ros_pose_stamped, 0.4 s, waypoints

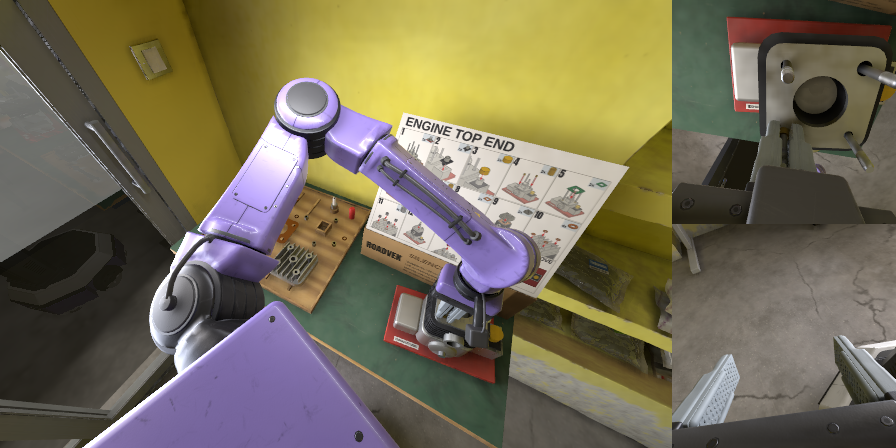R -101 -287 486, -82 0 -57, 0 100 0, 94. L 393 43 992, 0 1 -100, 32 -95 0, 10. Base. Head 48 50. Camera 102 57 1489, 43 47 -77, 74 -68 0
right_pose: {position: {x: -0.1005, y: -0.2870, z: 0.4862}, orientation: {x: 0.001, y: -0.886, z: -0.001, w: 0.463}}
right_gripper: {position: 0.0940}
left_pose: {position: {x: 0.3927, y: 0.0428, z: 0.9920}, orientation: {x: -0.987, y: -0.162, z: -0.003, w: 0.002}}
left_gripper: {position: 0.0100}
base: {forward: 0.0000, left: 0.0000, turn_left: 0.000}
head: {pan: 0.829, tilt: 0.872}

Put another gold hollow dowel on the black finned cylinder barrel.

right_pose: {position: {x: -0.1004, y: -0.2868, z: 0.4863}, orientation: {x: 0.000, y: -0.887, z: 0.000, w: 0.461}}
left_pose: {position: {x: 0.3927, y: 0.0428, z: 0.9960}, orientation: {x: -0.986, y: -0.166, z: 0.000, w: -0.001}}
left_gripper: {position: 0.0210}
base: {forward: 0.0000, left: -0.0001, turn_left: -0.001}
head: {pan: 0.817, tilt: 0.867}
